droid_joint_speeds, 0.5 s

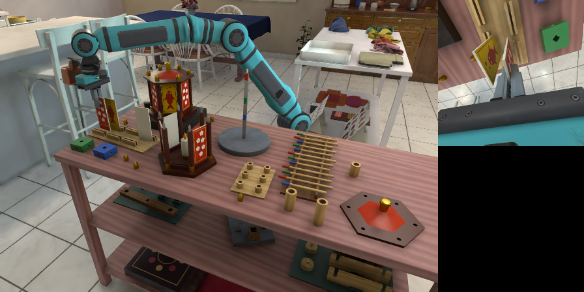R joints 45 34 58 0 87 52, 717 -655 893, 0 0 -100, 99 -13 0, 3. Camera 1522 172 1336, -79 -33 -51, -38 93 0

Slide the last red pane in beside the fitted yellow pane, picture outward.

[-0.01, 0.03, -0.43, 0.00, 0.39, -0.17, 1.00]
